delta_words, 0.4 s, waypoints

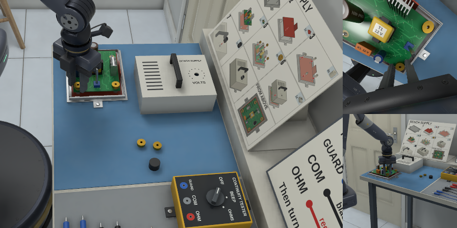R -130 849 828, -1 100 0, 85 1 -52, 26. Base. Camera 886, 10 74 66, 99 -13 0

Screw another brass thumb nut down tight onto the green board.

R down 1 ccw 56 B500500500
